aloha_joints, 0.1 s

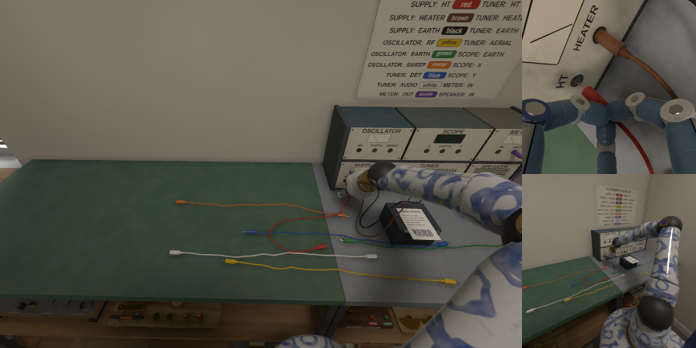R joints 63 42 61 104 112 -24 36, 649 -150 49, 63 -1 -77, -77 2 -63, 0, tips 0 -8 131, 7 2 135, -9 2 135. Torso joints 384. Base. Head 1 39. Camera 26 152 620, 78 2 -63, 2 -100 0
[1.091, 0.740, 1.063, 1.812, 1.953, -0.426, 0.629, 0.00, 0.000, -0.008, 0.131, 0.007, 0.002, 0.135, -0.009, 0.002, 0.135, 0.384, 0.000, 0.000, 0.000, 0.020, 0.680]

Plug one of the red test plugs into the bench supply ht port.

[1.077, 0.752, 1.059, 1.792, 1.953, -0.434, 0.624, 0.02, 0.000, 0.001, 0.124, -0.013, -0.007, 0.118, 0.010, -0.006, 0.118, 0.384, 0.000, 0.000, 0.000, 0.020, 0.682]
